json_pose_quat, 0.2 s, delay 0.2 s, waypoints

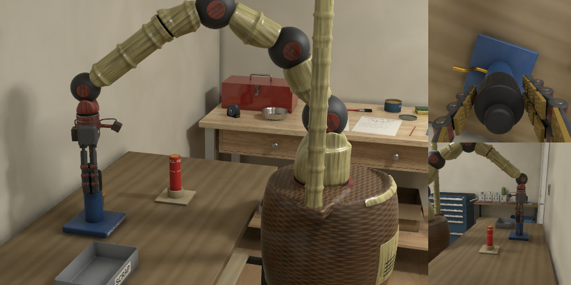R 579 389 994, 0 0 -100, -61 79 0, 66. Camera -572 1493 1628, 52 -79 -31, -83 -55 0
{"arm": {"position": [0.579, 0.389, 0.994], "rotation": [0.001, 0.325, -0.946, 0.001], "gripper": 0.066}}

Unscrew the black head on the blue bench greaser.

{"arm": {"rotation": [-0.001, -0.103, -0.995, 0.001]}}
